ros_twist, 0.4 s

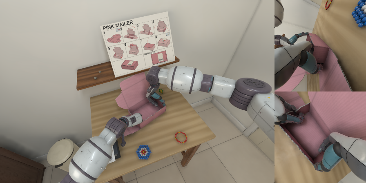R 790 -141 841, -46 -40 -79, 68 42 -60, 54, tips 22 18 153, 30 85 153, 8 100 154. L 766 71 803, 61 4 -79, -8 100 -2, 0, tips 17 -49 152, 25 -66 155, 6 -65 154. Base. Camera 293 122 1551, 68 -16 -71, -33 -94 -11

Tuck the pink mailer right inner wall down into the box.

right_twist: {linear: {x: 0.007, y: 0.001, z: -0.050}, angular: {x: 0.09, y: -0.27, z: -0.02}}
right_gripper: {position: 0.055}
right_thumb: {thumb_x: -0.006, thumb_y: -0.054, thumb_z: 0.010}
right_index: {index_x: 0.000, index_y: 0.034, index_z: 0.006}
right_middle: {middle_x: 0.000, middle_y: 0.014, middle_z: 0.005}
left_twist: {linear: {x: 0.001, y: 0.000, z: -0.005}, angular: {x: 0.00, y: 0.00, z: 0.00}}
left_gripper: {position: 0.000}
left_thumb: {thumb_x: 0.000, thumb_y: 0.000, thumb_z: 0.000}
left_index: {index_x: 0.000, index_y: 0.000, index_z: 0.000}
left_middle: {middle_x: 0.000, middle_y: 0.000, middle_z: 0.000}
cmd_vel: {linear: {x: 0.000, y: 0.000}, angular: {z: 0.000}}
